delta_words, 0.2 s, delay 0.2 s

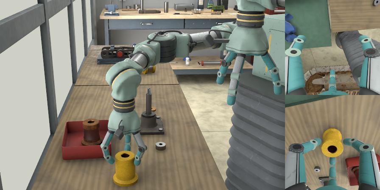R -49 521 902, 0 100 0, -81 0 59, 66, tips 0 -42 147, 35 20 146, -35 20 146. L 239 276 794, 0 100 0, -46 0 89, 142, tips 0 82 147, 71 -41 147, -71 -41 147. Base. Camera 1448, 0 34 94, 100 0 0

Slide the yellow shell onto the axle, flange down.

R right 1 down 5 tipaway 0 open 10t500496500i505503500m494503500 L right 0 tipaway 0 B500500500
